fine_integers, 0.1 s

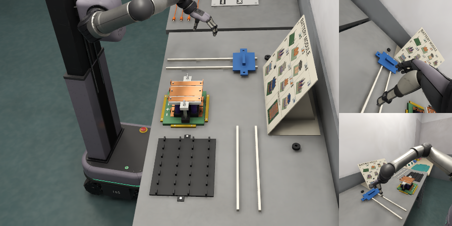R 484 74 154, 3 3 -100, 99 -10 3, 81, tips 12 -10 103, 17 87 104, 3 89 105, -11 89 102. Base. Camera 907 -1632 1263, -26 70 -67, 96 27 -9
48400,7441,15372,-23292,-21002,-686,8060,1220,-999,10338,1732,8749,10435,344,8883,10493,-1069,8916,10231,0,0,0

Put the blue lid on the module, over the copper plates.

50408,7216,14524,-22965,-21448,-614,6290,1220,101,10438,1732,7249,10535,344,7583,10493,-1069,7716,10231,1,1,-1
